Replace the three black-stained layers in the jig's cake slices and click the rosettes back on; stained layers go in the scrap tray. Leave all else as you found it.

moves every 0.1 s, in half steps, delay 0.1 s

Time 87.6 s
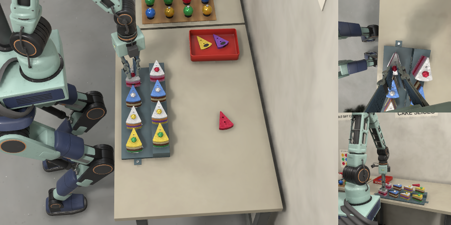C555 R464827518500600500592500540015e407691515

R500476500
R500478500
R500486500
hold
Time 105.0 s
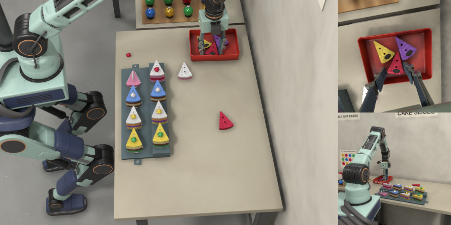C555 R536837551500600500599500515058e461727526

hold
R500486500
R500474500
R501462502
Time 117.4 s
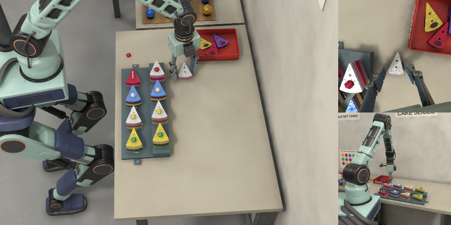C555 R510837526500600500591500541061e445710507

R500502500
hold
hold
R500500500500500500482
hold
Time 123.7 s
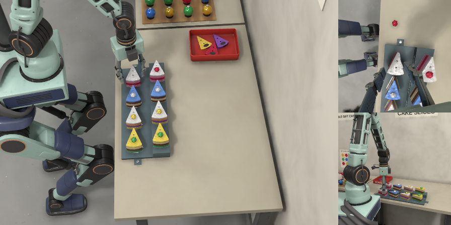C555 R463829517500600500591500541061e409692512

R499468503500500500490
R497464523
R492466546500500500475
R488476572
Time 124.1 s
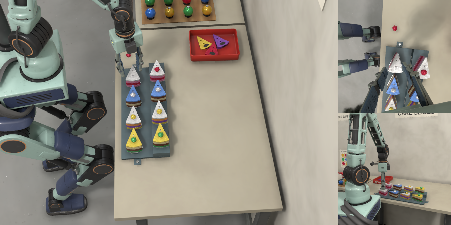C555 R463822520500600500591500541048e402690515

R487488589500500500489
R486500596
R485510594
R487526581
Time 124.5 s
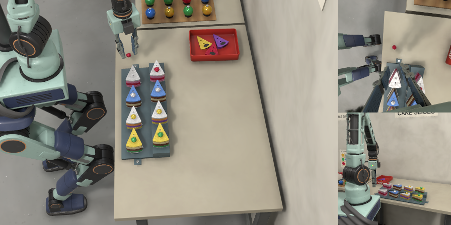C555 R460820539500600499591500541033e399690518

R488538567
R494540541503502501500e554512494
R497534518e544510493
R500520504e523506496
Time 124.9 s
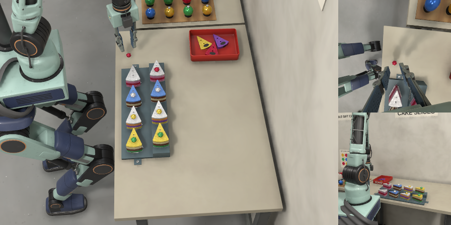C555 R458828551500600499592500540033e409692519

hold
hold
hold
R500510500
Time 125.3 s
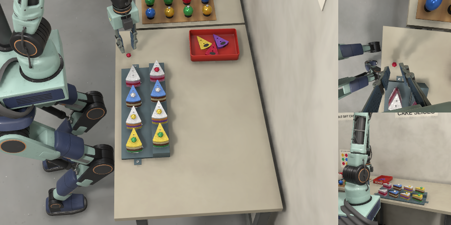C555 R458829551500600500592500540033e412692518

R499522498
R499530498
R500530500
R500526500
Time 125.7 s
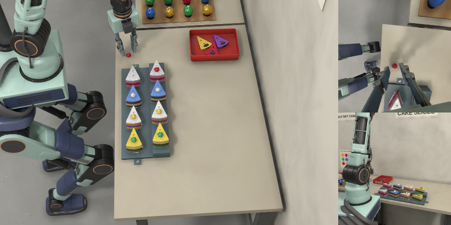C555 R458834551500600500592500540033e416694518

R500522500500498500500
R500514500
R500506500500500500500
hold
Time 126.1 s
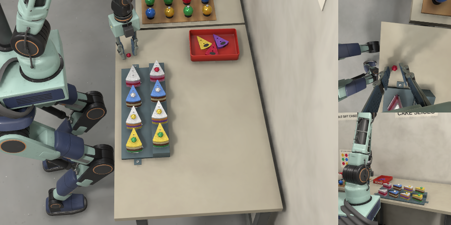C555 R458838551500600500591500540033e421695519

hold
R500500500500500500467
hold
hold
hold
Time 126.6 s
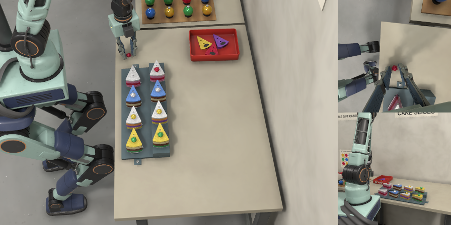C555 R458838551500600500592500540021e421695519

hold
hold
hold
hold
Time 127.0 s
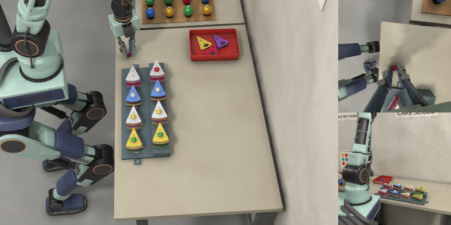C555 R458838551500600500592500540015e421695519

R500492500
R500482500
R502460499
R503438494
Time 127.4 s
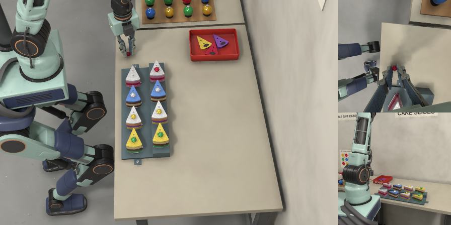C555 R458836551500600500592500540015e419695518

R506428471
R511434447
R514456425
R517476409498500501500
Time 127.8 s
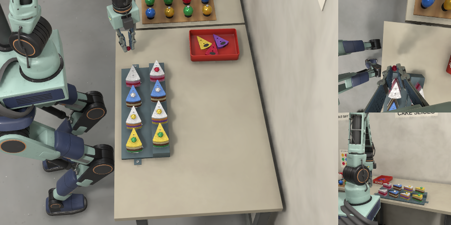C555 R460821543500600501592499540015e403691518

R518494407
R518502407
R515510422
R511514443
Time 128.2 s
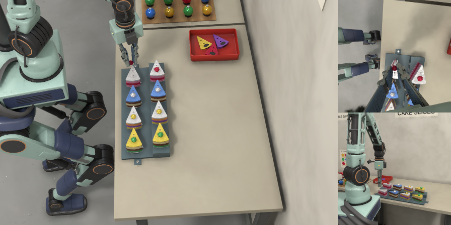C555 R463820523500600501592500540015e400690516

R505518469
R501518490
R500510500
hold
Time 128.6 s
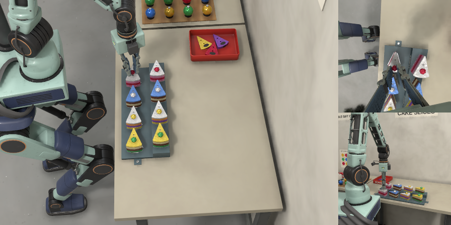C555 R464824518500600500592500540015e403691514

hold
R501504502
R501506502
R500510500
R500514500
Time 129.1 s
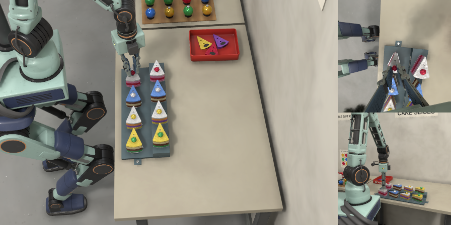C555 R465824518500600500592500540015e404691513

R500516500
R500516500
R500516500
R500518500
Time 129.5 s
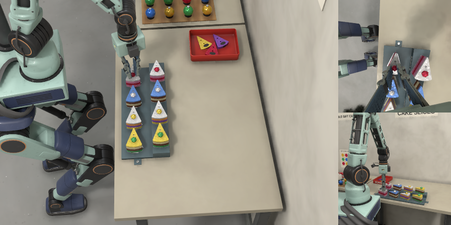C555 R464827518500600500592500540015e407691512

hold
hold
R500510500
R500504500
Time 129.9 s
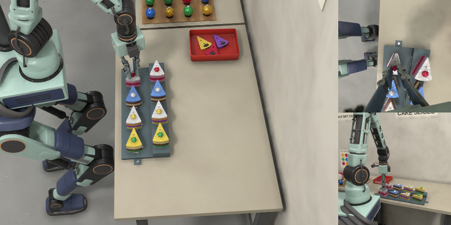C555 R464827518500600500592500540015e407691512

R500500500
R500498500
hold
hold
R501498502500500500518
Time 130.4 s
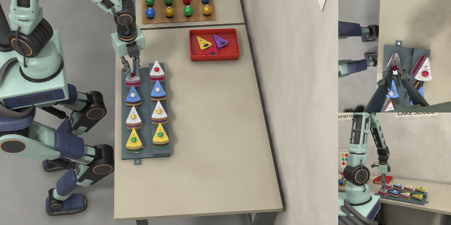C555 R464827518500600500592500540015e407691512

hold
hold
hold
hold
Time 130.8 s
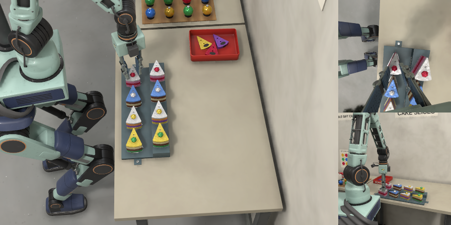C555 R464827518500600500592500540033e407691512

hold
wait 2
R499486498
R499468498500500500520
R500448500
